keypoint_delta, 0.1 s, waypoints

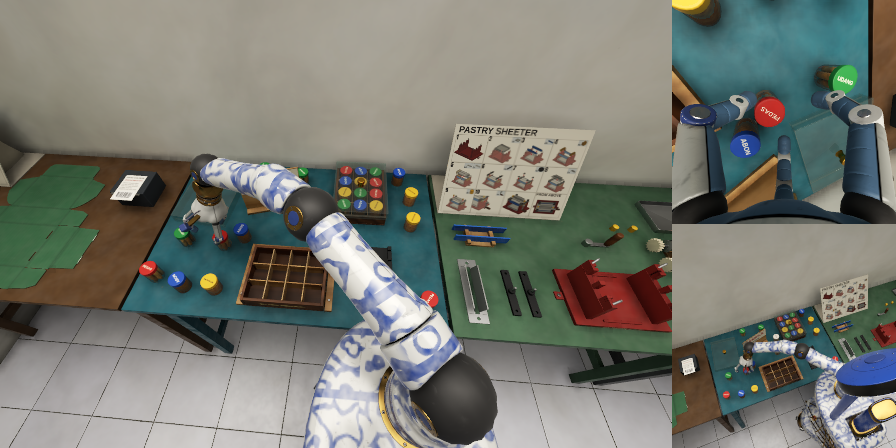R -377 699 477, -31 95 -3, -55 -15 82, 70, tips 0 -43 147, 37 22 147, -37 22 147. Base. Camera 795, 0 81 58, 100 0 0

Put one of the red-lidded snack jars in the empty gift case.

R500500500503500496498498504t500500500i500500500m500500500 B500500500
